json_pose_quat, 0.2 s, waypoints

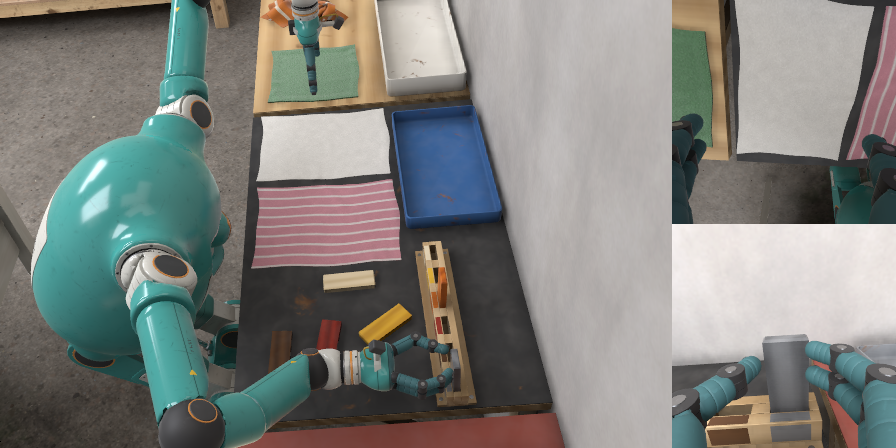R 582 -361 100, 100 -3 -2, -3 -100 -1, 36, tips 0 -28 145, 12 25 146, -12 25 146. L 381 393 216, 0 0 -100, 0 -100 0, 126, tips 0 75 145, 12 -74 147, -12 -74 147. Base. Camera 447 -1011 1201, -3 67 -74, 100 -5 -8
{"right": {"position": [0.582, -0.361, 0.100], "rotation": [0.004, 0.715, -0.014, 0.699], "gripper": 0.036, "thumb": [0.000, -0.028, 0.145], "index": [0.012, 0.025, 0.146], "middle": [-0.012, 0.025, 0.146]}, "left": {"position": [0.381, 0.393, 0.216], "rotation": [0.000, 1.000, 0.000, 0.000], "gripper": 0.126, "thumb": [0.000, 0.075, 0.145], "index": [0.012, -0.074, 0.147], "middle": [-0.012, -0.074, 0.147]}, "base": [0.000, 0.000, 0.000]}

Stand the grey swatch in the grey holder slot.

{"right": {"position": [0.568, -0.356, 0.107], "rotation": [-0.034, 0.745, -0.058, 0.664], "gripper": 0.045, "thumb": [0.000, -0.032, 0.145], "index": [0.012, 0.031, 0.146], "middle": [-0.012, 0.032, 0.146]}, "left": {"position": [0.380, 0.393, 0.217]}}
